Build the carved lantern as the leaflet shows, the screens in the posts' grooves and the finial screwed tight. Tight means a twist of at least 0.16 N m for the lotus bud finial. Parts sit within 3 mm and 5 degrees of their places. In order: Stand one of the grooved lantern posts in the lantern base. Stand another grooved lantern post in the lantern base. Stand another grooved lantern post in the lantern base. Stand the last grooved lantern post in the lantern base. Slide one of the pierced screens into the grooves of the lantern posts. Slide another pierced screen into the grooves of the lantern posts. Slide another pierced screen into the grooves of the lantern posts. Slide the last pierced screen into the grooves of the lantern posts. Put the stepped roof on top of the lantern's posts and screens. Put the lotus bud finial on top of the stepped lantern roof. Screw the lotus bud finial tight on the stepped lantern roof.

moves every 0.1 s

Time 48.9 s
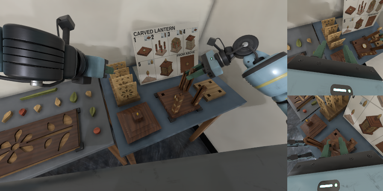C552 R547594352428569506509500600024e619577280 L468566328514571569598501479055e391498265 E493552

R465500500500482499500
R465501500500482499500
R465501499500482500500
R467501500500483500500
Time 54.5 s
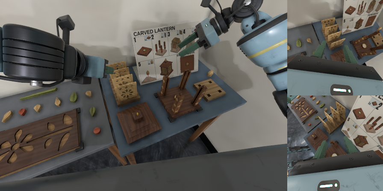C552 R537565361430570512518500598056e608565295 L468566328514571569598501479055e391498265 E493552

R514470510500519500500
R514470509500519500500
R514472508500519500500
R512475508500516500500
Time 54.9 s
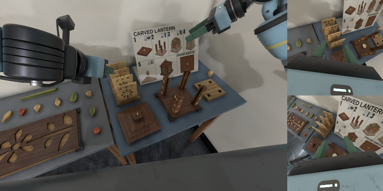C552 R543553365436570532545500589056e612559294 L468566328514570570598501479055e391498266 E493552

R509481506500513500500
R507487504500509500500
R504493503500505500500
R502496502
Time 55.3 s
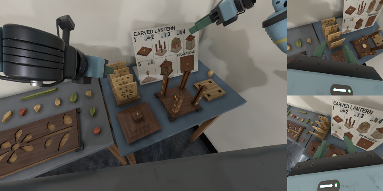C552 R545547367440570539555501584056e613556294 L468566328514571569598501479055e391498266 E493552

R500499500
hold
hold
B500499497
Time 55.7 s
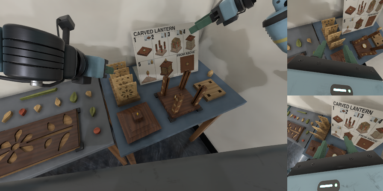C552 R545547367440570539555501584056e613555294 L468566328514571569598501479055e391498265 E493552

B498497486
B496493471
B494489456
B493485444
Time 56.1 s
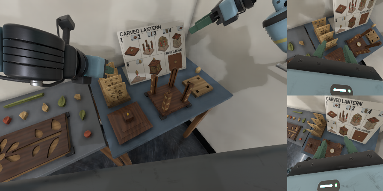C552 R545547367440570539555500584056e611555297 L468566328514571569598501479055e389498263 E493552

B492484435
B491483430
B491483431
B492484436
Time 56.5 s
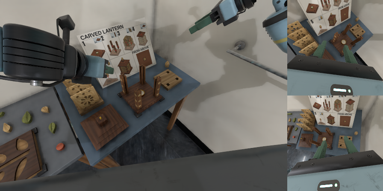C552 R545547367440570539555501584056e610556297 L468566328514571569598501480055e389498263 E493552

B493486445
B494489456
B496493471
B499497487
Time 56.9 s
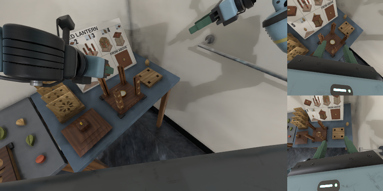C552 R545547367440570539554501584056e612556295 L467565328514571570598501480055e390498265 E493552

hold
hold
hold
hold
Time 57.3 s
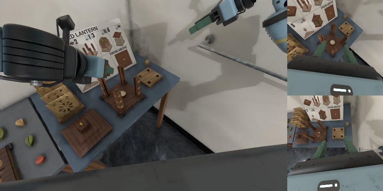C552 R545547367440570538554501584056e613556294 L468566328514571569598501479055e391498265 E493552

hold
hold
hold
hold
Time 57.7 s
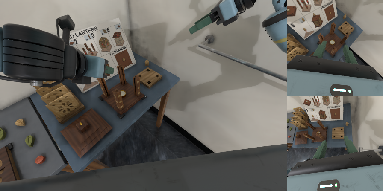C552 R545547367440570539554501584056e613555294 L468566328514571569598501479055e391498265 E493552

L499499500
L495499501500499501500
L489498503501499502500
L483496505501498504500
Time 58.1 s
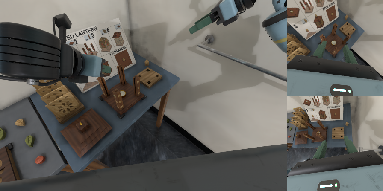C552 R545547367440570539554501584056e613555294 L464565329512570570598503481055e390498264 E493552

L477494506501497505500e495492488
L471491507501496505500e493491484
L465490506501495506500e490492482
L459488506501495507500e489492479
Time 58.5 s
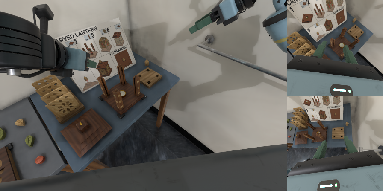C552 R545547367440570539554501584056e613556294 L451561332501570572598512487055e387495258 E493552

L454487505501494508500e488492476
L450487503500494508500e487494474
L447485500499493507500e486494471
L443485497499493507500e485496468
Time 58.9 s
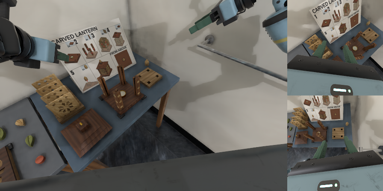C552 R545547367440570539554501584056e613556294 L429555333487569571597523496055e381492247 E493552

L442486494499493506500e485499467
L441487490498493505500e484502465
L443489486497493504500e485504465
L444492483496494503500e485508464
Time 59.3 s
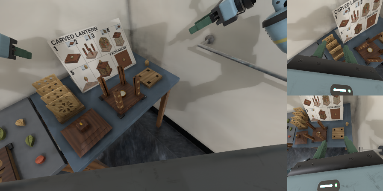C552 R545547367440570538554501584056e613555294 L403549328475570567595529505055e374493231 E493552

L447495481496495501500e485512465
L451499479495496499500e484516466
L456504479495498498500e485519468
L462509479495500497500e486522471
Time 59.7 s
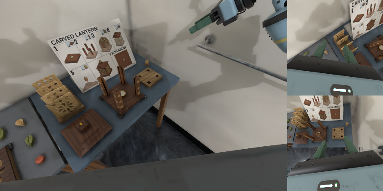C552 R545547367440570538554501584056e613555294 L382549319474574562596528507055e367500216 E493552

L469512480495502495500e487525474
L476515482495504494500e488527477
L483519485496506494500e489530482
L490520489497508494500
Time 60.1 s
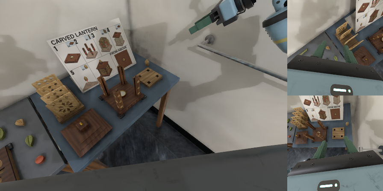C552 R545547367440570538554501584056e613556294 L372556312485580558598520499055e361513206 E493552

L497521493497509493500
L504522496497511492500e492531496
L509521499498513493500e492533499
L514519502500514493500e494531503
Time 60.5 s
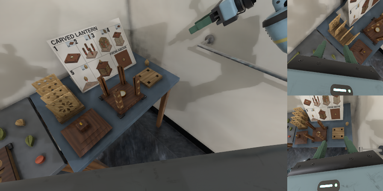C552 R545547367440570539554501584056e613556294 L374565310504582557598509481055e358527204 E493552

L517516504501515494500e496526506
L520515506501515494500e496527509
L523512508501515495500
L524510508502515496500
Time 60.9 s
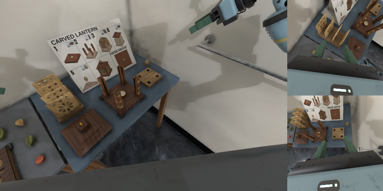C552 R545547367440570539554500584056e613555294 L383571313523580555592501460055e356538208 E493552

L524510508502515496500
L524506508502514497500e499517515
L523504507502513498500e500513516
L522502507503512498500e500508513
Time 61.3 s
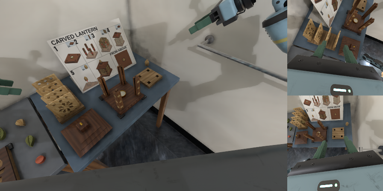C552 R545548367440570539554501584056e613555294 L393574316537577551582499442055e356544214 E493552

L519502506503511498500e501508513
L516501505502509498500e501506511
L514501504502507499500e501504509
L511501503502506500500e501503508
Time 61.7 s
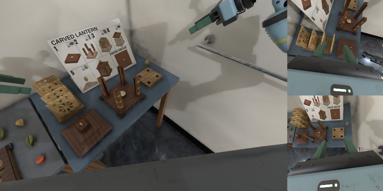C552 R545548367440570539554501584056e613555294 L399575318545575549574500432055e356547219 E493552

L508501502501505500500e500502504
L504499501
hold
hold
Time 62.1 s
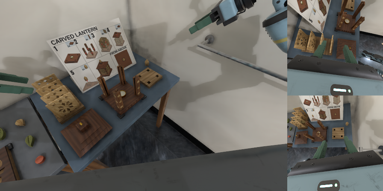C552 R545547367440570539554501584056e613555294 L401575319546575548571500430055e356547220 E493552

hold
L499506500
L499513500500499499481
L498523501
L497531502501498500500
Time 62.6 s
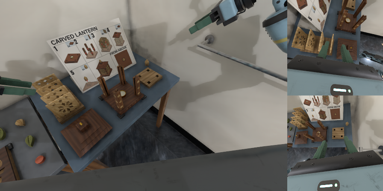C552 R545547367440570539554501584056e613555294 L401580319547574548572500430036e356548219 E493552

L498536503
L500536504500498500500
L502531505
L503524504
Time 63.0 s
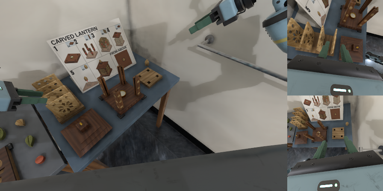C552 R545547367440570539554501584056e613555294 L400595320545574549574500432036e356551220 E493552

L503516503
L502509502
L501504501
hold
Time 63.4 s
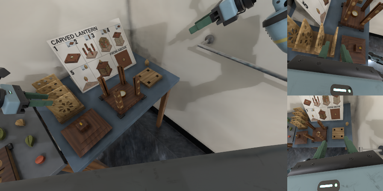C552 R545547367440570539554501584056e613555294 L401600321545574550574500432036e357553221 E493552

hold
L501502502500500500488
L503505503
L505508505
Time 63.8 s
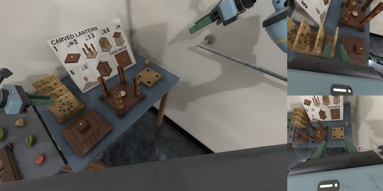C552 R545547367440570539554501584056e613555294 L402601322545574549574500432024e357554222 E493552

L506511507
L507513508
L508513509
L508512509
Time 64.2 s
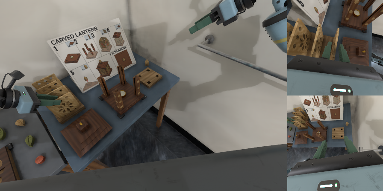C552 R545547367440570539554501584056e613555294 L405606326545574549573500432024e358558226 E493552

L507512508501499501500
L506509506
L504506503
hold
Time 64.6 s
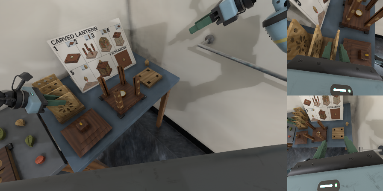C552 R545547367440570539554501584056e613555294 L407610328544574550574501433024e359561228 E493552

hold
L500500500500500500476
hold
hold
